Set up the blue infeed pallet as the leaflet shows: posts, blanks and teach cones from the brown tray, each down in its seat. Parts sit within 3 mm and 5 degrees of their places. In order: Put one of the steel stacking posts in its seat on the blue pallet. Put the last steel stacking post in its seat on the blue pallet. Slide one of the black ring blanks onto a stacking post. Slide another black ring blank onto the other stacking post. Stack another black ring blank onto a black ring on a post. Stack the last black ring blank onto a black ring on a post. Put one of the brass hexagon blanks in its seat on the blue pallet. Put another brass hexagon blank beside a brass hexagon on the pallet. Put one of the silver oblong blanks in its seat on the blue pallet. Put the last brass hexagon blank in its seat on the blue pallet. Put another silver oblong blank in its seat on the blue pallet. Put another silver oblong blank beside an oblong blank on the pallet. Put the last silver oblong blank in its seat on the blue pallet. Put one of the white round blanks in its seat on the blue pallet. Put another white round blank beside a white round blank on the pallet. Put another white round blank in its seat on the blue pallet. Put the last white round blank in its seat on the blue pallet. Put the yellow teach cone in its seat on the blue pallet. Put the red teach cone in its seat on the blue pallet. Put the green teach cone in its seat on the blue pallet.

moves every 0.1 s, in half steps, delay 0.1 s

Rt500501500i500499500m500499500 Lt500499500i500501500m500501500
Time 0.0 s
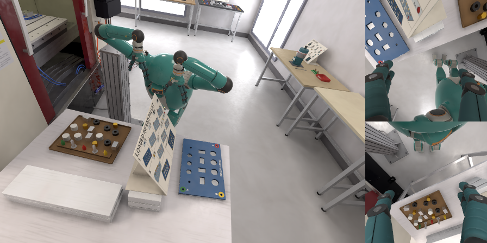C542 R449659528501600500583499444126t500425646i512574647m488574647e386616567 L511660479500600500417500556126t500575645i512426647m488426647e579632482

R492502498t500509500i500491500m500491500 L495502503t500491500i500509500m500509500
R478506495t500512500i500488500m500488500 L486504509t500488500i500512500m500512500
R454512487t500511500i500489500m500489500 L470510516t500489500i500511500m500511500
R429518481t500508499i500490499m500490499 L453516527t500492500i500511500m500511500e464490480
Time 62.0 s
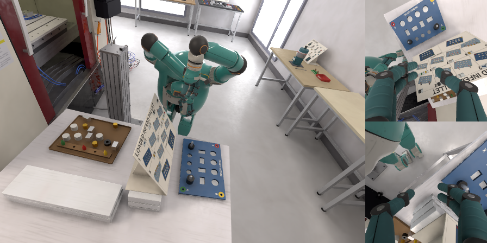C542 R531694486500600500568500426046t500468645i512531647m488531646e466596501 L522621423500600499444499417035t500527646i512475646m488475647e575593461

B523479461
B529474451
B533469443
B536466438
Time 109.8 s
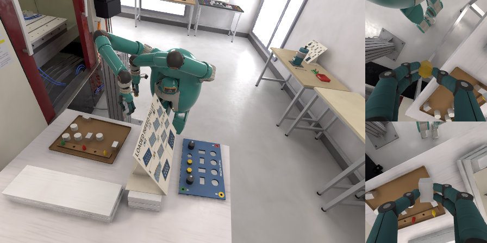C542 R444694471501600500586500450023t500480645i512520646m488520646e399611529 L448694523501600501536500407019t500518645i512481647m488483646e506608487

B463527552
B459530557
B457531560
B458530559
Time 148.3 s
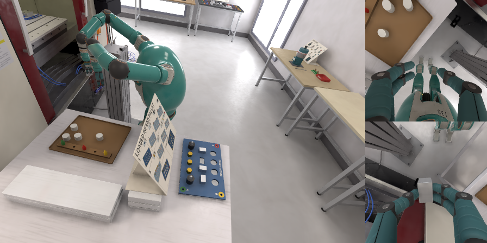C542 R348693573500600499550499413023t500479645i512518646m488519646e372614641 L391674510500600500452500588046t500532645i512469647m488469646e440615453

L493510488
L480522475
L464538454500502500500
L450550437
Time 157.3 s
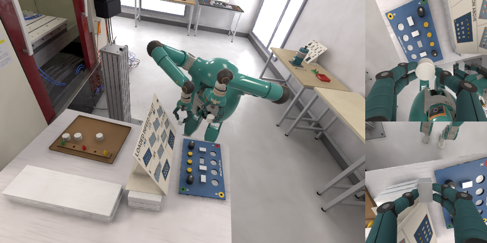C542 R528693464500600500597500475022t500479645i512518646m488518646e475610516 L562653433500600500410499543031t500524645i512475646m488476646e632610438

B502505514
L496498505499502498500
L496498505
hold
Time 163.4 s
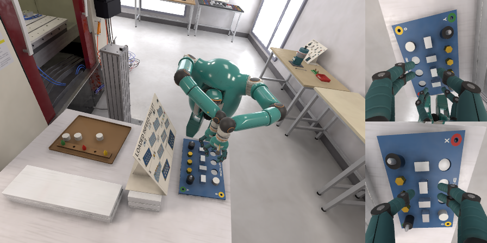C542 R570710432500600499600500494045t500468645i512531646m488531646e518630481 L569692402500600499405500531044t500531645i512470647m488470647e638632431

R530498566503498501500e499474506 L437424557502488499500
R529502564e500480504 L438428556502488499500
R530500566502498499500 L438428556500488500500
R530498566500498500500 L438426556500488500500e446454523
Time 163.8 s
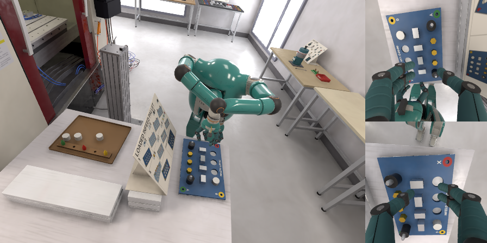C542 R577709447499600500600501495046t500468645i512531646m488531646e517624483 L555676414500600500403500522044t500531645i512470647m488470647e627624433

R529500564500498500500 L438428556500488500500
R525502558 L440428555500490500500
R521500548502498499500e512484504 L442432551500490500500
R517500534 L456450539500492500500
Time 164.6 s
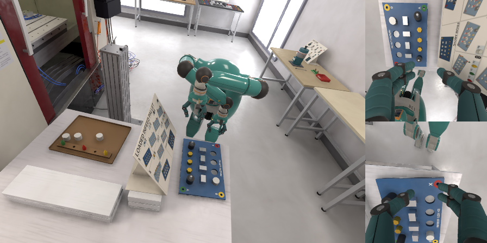C542 R585709464500600500600500497046t500468645i512531646m488531646e520618484 L536654431500600499401500510044t500531645i512470647m488470647e608610444

hold
hold
B496496495
B490489487
B484482478
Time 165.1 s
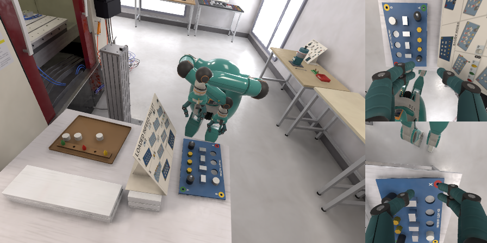C542 R584709464499600501600501496046t500468645i512531646m488531646e520618485 L536654431500600500401500511044t500531645i512470647m488470647e607610444

L494496509500500500500 B478476472
L496498505 B473471466
B470469462
B470469461
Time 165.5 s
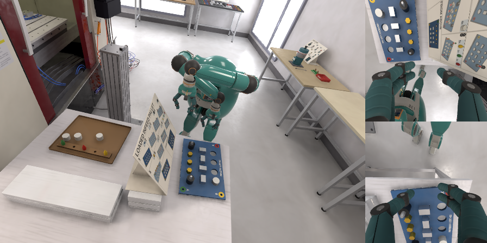C542 R573709477500600501599500488046t500468645i512531646m488531646e510618502 L522654448500600500402500519044t500531645i512470647m488470647e594611455

B471470463
B475473467
B479477473
B485484481
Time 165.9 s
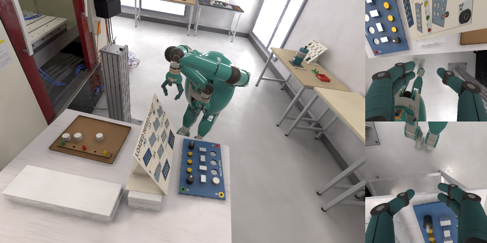C542 R559709496500600500597500477046t500468645i512531646m488531646e500618528 L505654474500600500404500529044t500531645i512470647m488470647e578611472

B491491489
B499497495
B507498495
B516496490
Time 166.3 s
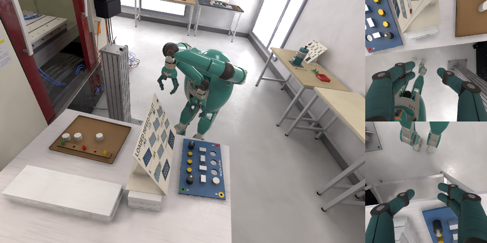C542 R554709504500600500596500473046t500468645i512531646m488531646e496618538 L500654483500600500406500533044t500531645i512470647m488470647e572611478

B524493484
B532489478
B539486473
B545484469
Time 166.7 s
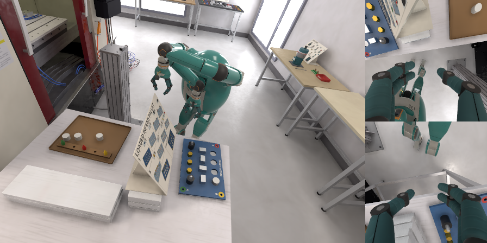C542 R543709499500600501595501469046t500468645i512531646m488531646e487618535 L488654480500600500407500537044t500531645i512470647m488470647e560611472

B551483465
B556481461
B560479458
B563477456
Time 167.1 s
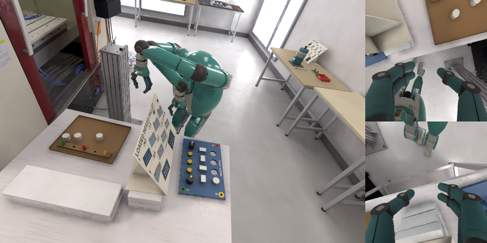C542 R515709490500600501591501459046t500468645i512531646m488531646e463618533 L458654478500600500412500547044t500531645i512470647m488470647e529611463

B565477455
B565477454
B566476453
B564477455
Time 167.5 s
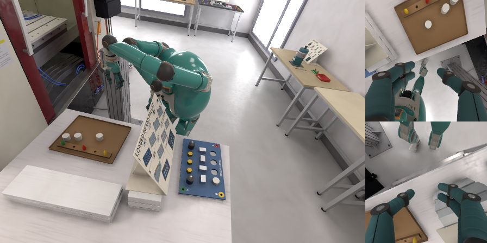C542 R478709484500600501585500447046t500468645i512531646m488531646e432618534 L420654479500600500419500558044t500531645i512470647m488470647e488611455

B563478457
B560479459
B555481461
B550483465
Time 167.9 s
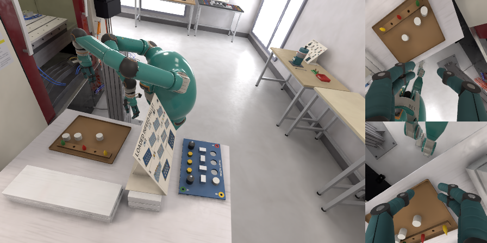C542 R441709483500600501577500437046t500468645i512531646m488531646e402618538 L383654486500600500427500569044t500531645i512470647m488470647e447611453

B543485470
B537488474
B529491479
B522493485
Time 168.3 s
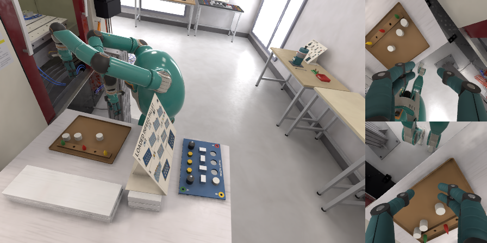C542 R415709485500600501571500430046t500468645i512531646m488531646e382618544 L357654494500600500434500575044t500531645i512470647m488470647e419611455

B514495491
hold
hold
hold
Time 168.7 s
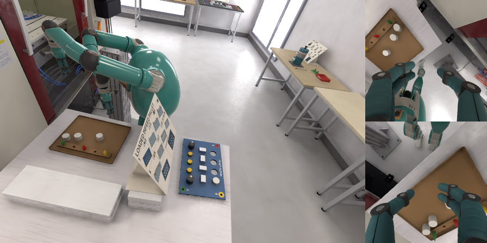C542 R406709487500600501569500427046t500468645i512531646m488531646e375618546 L348654497500600500437500577044t500531645i512470647m488470647e409611456

hold
hold
hold
hold
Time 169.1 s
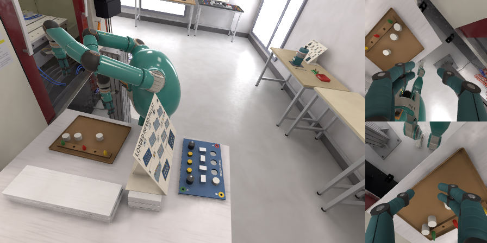C542 R407709487500600501569500427046t500468645i512531646m488531646e375618546 L349654497500600500436500577044t500531645i512470647m488470647e409611456

hold
R500500493 L502512489500498500500
R498500485 L503526475500496500500
R496500472 L504546455500494500500
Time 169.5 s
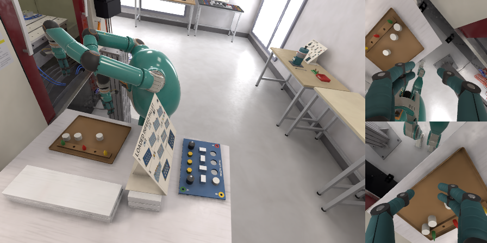C542 R407709486500600501569500427046t500468645i512531646m488531646e375618546 L349655496500600500436500577044t500531645i512470647m488470647e409611455

R493500459500498500500 L505562437500490500500
R493500448 L509574428500488500500
R491498437498498501500 L510574425500488500500
R492498434498498501500 L508574426500488500500
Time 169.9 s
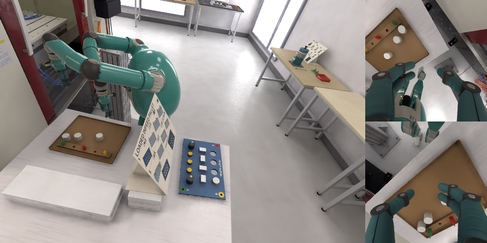C542 R405709478500600501569500428046t500468645i512531646m488531646e378622541 L351667484500600500431500572044t500531645i512470647m488470647e412617444

R491500433e534524460 L507576425500490500500
R491502433498498501500e539526457 L510576425500490500500
R491504433498496501500e542530457 L510576425500488500500
R492516439 L508576426500488500500
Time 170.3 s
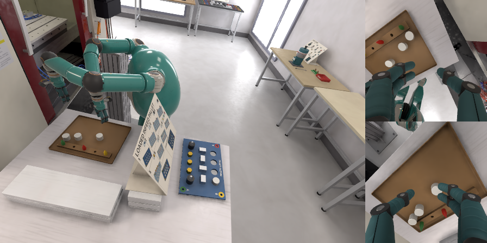C542 R403709464500600501570500429046t500468645i512531646m488531646e385628532 L352684468500600500425500567044t500531645i512470647m488470647e418625432

R493528448 L508576426500488500500
R495544463498498501500 L508578426500488500500
R498556478 L508582431500490500500
R498554489 L505586447500492500500
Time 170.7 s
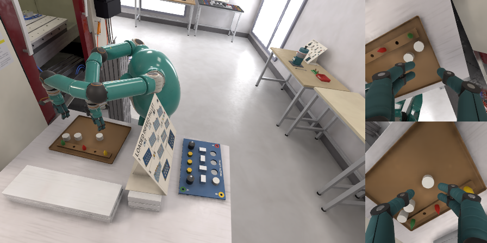C542 R402715453500600501572500430046t500468645i512531646m488531646e393637524 L354701452500600500420500560044t500531645i512470647m488470647e423633425

R498544497 L504586465500494500500
R497532499 L502568485
R500522500 L501546494e498516501
L499520498499500503500
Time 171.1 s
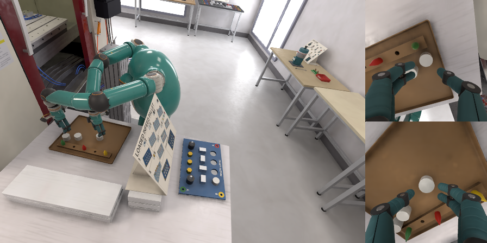C542 R401725451500600500572500430046t500468645i512531646m488531646e395645523 L355718443501600500417501556044t500531645i512470647m488470647e424642422

R501502502 L500506500
hold
hold
hold
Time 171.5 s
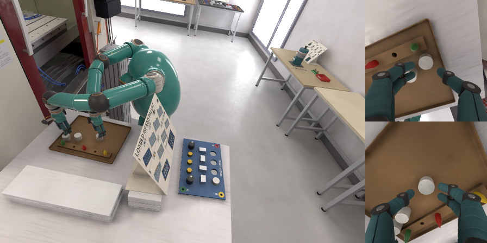C542 R402726452500600500572500430046t500468645i512531646m488531646e395646523 L355721443500600500417500556044t500531645i512470647m488470647e424643422

R500506500 L500510500
R500512500 L501524502499498498500
R501524502 L501542502
R500530500500502500500t500504500i500496500m500496500e507514496 L500550500500500500500t500496500i500504500m500504500
R502526499t500508500i500493500m500493500e508512495 L500544500t500495500i500505500m500505500
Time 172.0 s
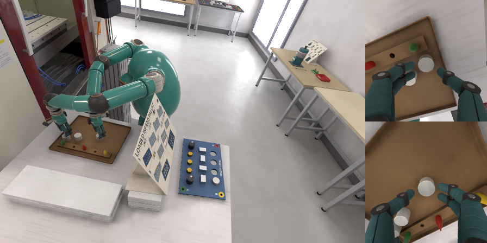C542 R402729452500600500572500430046t500468645i512531646m488531646e395647523 L355726443500600500417501555044t500531645i512470647m488470647e423646423

R502516499t500505499i500496499m500497499e506510498 L500530500t500495500i500505500m500505500
R500508500t500502500i500498500m500498500 L500512500t500495500i500505500m500505500
Rt500504500i500496500m500496500 Lt500500501i500505500m500501500
Ri500501501m500496501 Lt500494498i500504499m500504499
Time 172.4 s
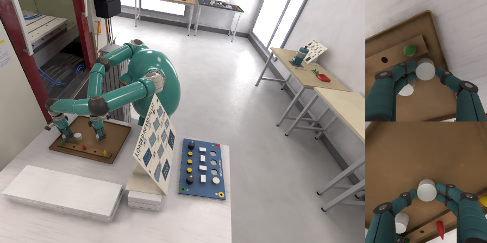C542 R402733452500600500571500430036t500473645i512527646m488527646e397650522 L355732443500600500417500556035t500526646i512474647m488475647e422649424

Rt500501500i500499500m500500501 Lt500487496i500508498m500509498
Rt500506498i500495499m500496499 Lt500483494i500510497m500511497
Rt500513496i500489497m500490497 Lt500488497i500508498m500508498
Rt500516494i500487496m500487496 Lt500488496i500509497m500510497
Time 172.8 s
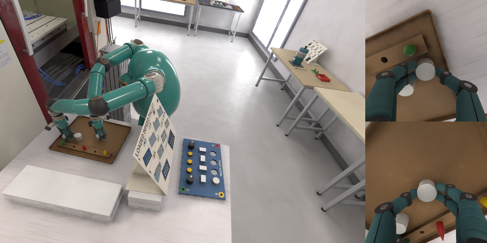C542 R402733452500600500571500430034t500475645i512526647m488526647e397650522 L355733443500600500417500556032t500525645i512476646m488476646e422649424

hold
R500498500t500517494i500486496m500486496 L500498500
R500486500 L500486500
R498468501t500516495 L500468500
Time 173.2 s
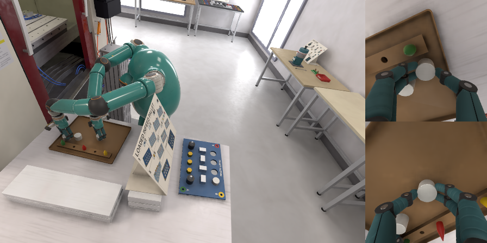C542 R402733452500600500571500430031t500476645i512525646m488525646e396650522 L356733443500600500417501556032t500525645i512476646m488476646e422649423

R498442501 L498438501
R501420502 L498414501
R501408513500498500500e479430516 L502398506t500486496i500510498
R503410531502494499500e469422526 L505396516
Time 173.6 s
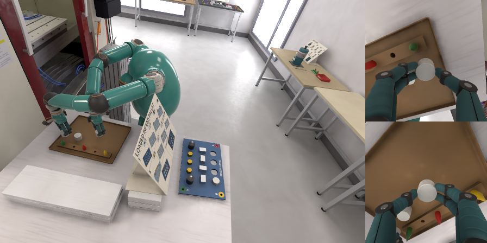C542 R402721452500600500571500430031t500476645i512525646m488524646e394642524 L355720443500600500417500556032t500525645i512476646m488476646e424643422

R506422555502492499500 L508400528
R508438576502488499500 L507402538500502500500
R507448590502486499500 L509400544t500486495i500511497m500512497
R508456595501486497500e451442569 L511404547t500485495i500512497e501448516
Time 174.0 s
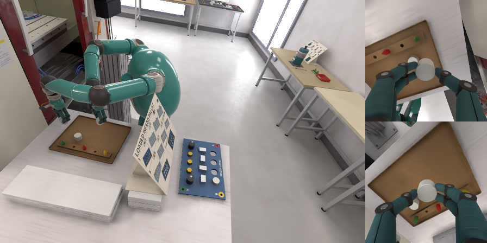C542 R403705462500600500575500434031t500476645i512525646m488524646e385626532 L357698449499600500417500556032t500525645i512476647m488476646e426632422

R508462592502486499500 L511406547e498448520
R510464586502486499500 L509404548502502499500e495450522
R507474564502490499500 L512406549
R502484541502494499500 L511406547499502498500
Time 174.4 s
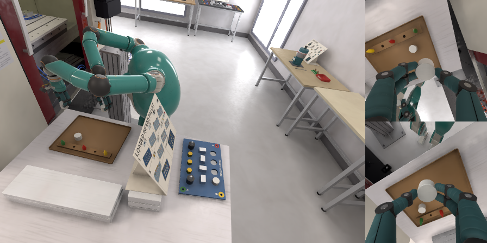C542 R405695482500600500582500443031t500476645i512525646m488524646e376614547 L359677459499600500418499557032t500524645i512476647m488476646e426621426

R500492519 L511404547
R502498506 L509404548
L509406548502502499500
L509406548
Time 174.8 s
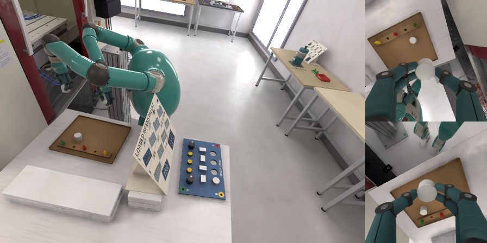C542 R405693487500600500583500445031t500476645i512525646m488524646e374612552 L362654471500600500418500557032t500524645i512476647m488476646e424609434

L511408547500502500500
L511406547e497446552
L511408547e504436559
L510412546500502500500e507440560
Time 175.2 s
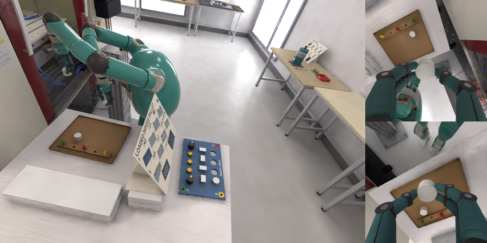C542 R405693487500600500583500445031t500476645i512525646m488524646e374612551 L364637480500600500419499558032t500524645i512476647m488476646e423602441

L507438533e504452552
L503458519
L501480509
L501494502
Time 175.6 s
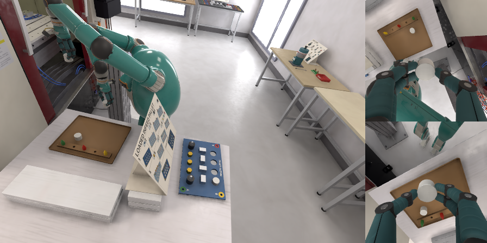C542 R405693487500600500583500445031t500476645i512525646m488524646e374612551 L365622488500600500419499559032t500524645i512476647m488476646e425591452

hold
hold
R500500500 B499500501
B494502507
B485506519
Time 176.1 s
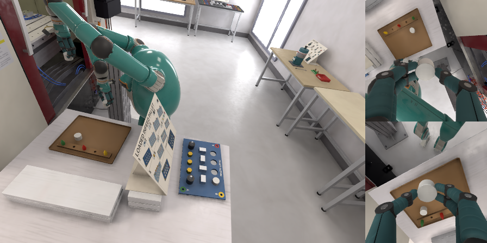C542 R406693487500600500583500445031t500476645i512525646m488524646e374612551 L366621488500600501419499559032t500524645i512476647m488476646e425591452

B474510534
B464514547
B455517558
B449518565
